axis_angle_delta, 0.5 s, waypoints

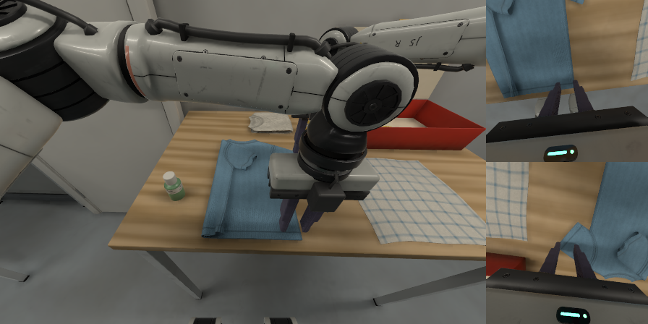R 539 -184 857, 0 0 -100, 3 100 0, 34. L 305 -102 857, 0 0 -100, -2 -100 0, 32. Base. Head 0 43. Camera 153 0 1167, 73 0 -68, 0 -100 0

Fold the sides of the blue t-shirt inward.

right position: -0.2 0.1 -2.3
left position: -0.2 -0.2 -2.1
